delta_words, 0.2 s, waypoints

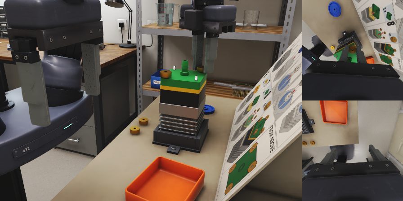R -105 124 320, 0 100 0, -36 0 -93, 96. L 110 138 551, 1 100 0, 56 0 -83, 23. Camera 301, 0 37 93, 100 0 0

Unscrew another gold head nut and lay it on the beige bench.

R right 0 L right 0 ccw 28 close 22
